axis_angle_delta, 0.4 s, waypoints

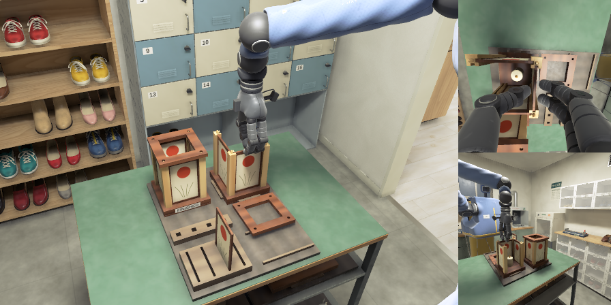R 783 -205 210, -5 2 -100, -98 20 6, 13, tips 0 -19 177, 15 17 178, -15 17 178. Base. Camera 67 369 880, 65 -46 -61, -56 -83 2

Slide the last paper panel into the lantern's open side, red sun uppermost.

position: -3.8 4.4 2.7; rotation: 0.01 -0.03 1.00 17.2; gripper: 1.4; thumb: 0.0 0.1 0.0; index: 0.0 -0.1 0.0; middle: 0.0 0.0 0.0
base: 0.0 0.0 0.0
